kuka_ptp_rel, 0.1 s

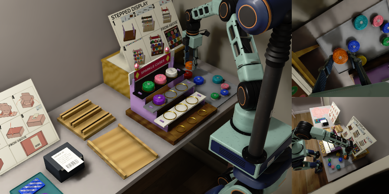R joints 35 49 12 74 -11 58 -99, 563 -287 91, 0 0 -100, -98 22 0, 54. Torso joints 346. Base. Camera -510 1113 1206, 56 -56 -61, -71 -70 -1

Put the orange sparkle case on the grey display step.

PTP_REL {A1 0.11, A2 -0.25, A3 0.03, A4 0.34, A5 0.03, A6 -0.16, A7 -0.05}
GRIP(49.9)
SET_base({forward -4.6, left 0.0, turn_left 0.00})
